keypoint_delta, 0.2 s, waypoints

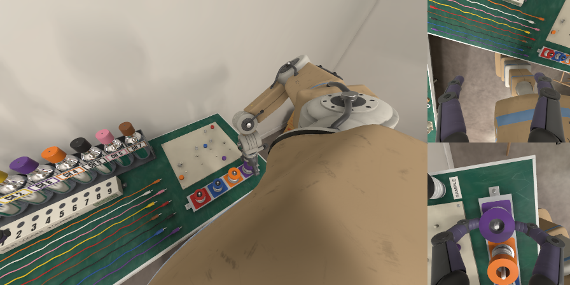R 179 618 356, 22 97 12, 36 4 -93, 50, tips 0 -37 136, 0 30 131. L -330 216 -36, 0 100 0, 65 0 76, 126, tips 0 75 146, 0 -74 147. Base. Head -49 51. Camera 664, 0 77 63, 100 0 0

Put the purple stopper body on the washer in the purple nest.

R500503500505501487495500514t500510497i500488496 L500500500500500500500500500
